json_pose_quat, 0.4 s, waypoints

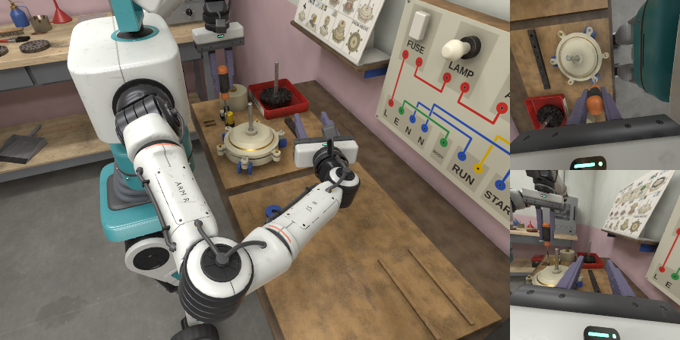R 426 -175 208, 28 96 -6, 96 -28 1, 56. L 276 80 207, 1 0 -100, -100 -1 -1, 29. Base. Camera 68 -761 649, 25 70 -67, 94 -35 -2
{"right": {"position": [0.426, -0.175, 0.208], "rotation": [0.410, -0.580, -0.438, -0.550], "gripper": 0.056}, "left": {"position": [0.276, 0.080, 0.207], "rotation": [0.003, -0.712, 0.702, -0.005], "gripper": 0.029}, "base": [0.000, 0.000, 0.000]}

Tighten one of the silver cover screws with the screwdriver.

{"right": {"position": [0.427, -0.175, 0.208]}, "left": {"position": [0.277, 0.081, 0.206], "rotation": [0.003, -0.356, 0.935, -0.003], "gripper": 0.000}}
